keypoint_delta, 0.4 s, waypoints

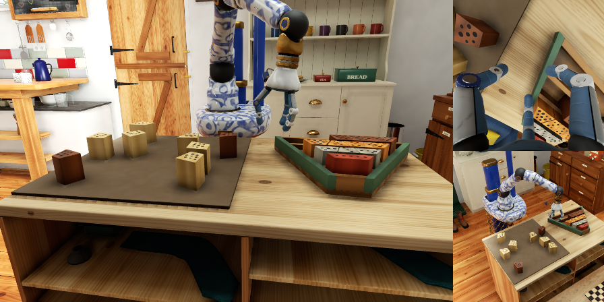R 139 172 797, -13 99 1, 99 13 -7, 70, tips 0 -47 147, 36 21 147, -36 21 146. Base. Camera 285, -1 30 95, 100 2 0

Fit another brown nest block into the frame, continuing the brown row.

R501500500496499501505501500t500500500i500500500m500500500 B500420501
